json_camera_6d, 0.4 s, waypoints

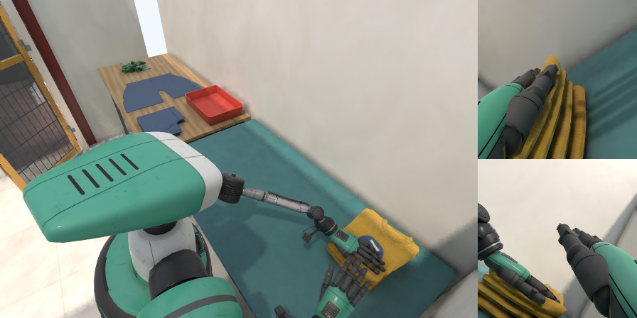R 301 382 770, 54 -1 84, 39 -88 -27, 30, tips 55 104 74, 27 144 97, 4 153 102, -18 144 98, -40 124 84. L 407 382 923, 35 87 35, -65 -5 76, 30, tips 56 -104 74, 27 -144 96, 4 -154 101, -18 -145 97, -40 -123 85. Base. Camera 1717, -2 -75 -66
{"right": {"position": [0.301, 0.382, 0.770], "rotation": [-0.741, -0.477, 0.473, 0.395, -0.879, -0.268], "gripper": 0.030, "thumb": [0.055, 0.104, 0.074], "index": [0.027, 0.144, 0.097], "middle": [0.004, 0.153, 0.102], "ring": [-0.018, 0.144, 0.098], "little": [-0.040, 0.124, 0.084]}, "left": {"position": [0.407, 0.382, 0.923], "rotation": [-0.680, 0.493, -0.543, -0.647, -0.053, 0.761], "gripper": 0.030, "thumb": [0.056, -0.104, 0.074], "index": [0.027, -0.144, 0.096], "middle": [0.004, -0.154, 0.101], "ring": [-0.018, -0.145, 0.097], "little": [-0.040, -0.123, 0.085]}, "base": [0.000, 0.000, 0.000]}

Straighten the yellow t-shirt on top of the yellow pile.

{"right": {"position": [0.302, 0.382, 0.770], "rotation": [-0.741, -0.478, 0.472, 0.396, -0.878, -0.268], "gripper": 0.030, "thumb": [0.055, 0.104, 0.074], "index": [0.027, 0.144, 0.097], "middle": [0.004, 0.153, 0.102], "ring": [-0.018, 0.144, 0.098], "little": [-0.041, 0.125, 0.083]}, "left": {"position": [0.406, 0.380, 0.922], "rotation": [-0.685, 0.479, -0.548, -0.660, -0.090, 0.746], "gripper": 0.025, "thumb": [0.056, -0.104, 0.075], "index": [0.027, -0.139, 0.101], "middle": [0.005, -0.149, 0.107], "ring": [-0.017, -0.140, 0.102], "little": [-0.040, -0.122, 0.086]}, "base": [0.000, 0.000, -0.001]}
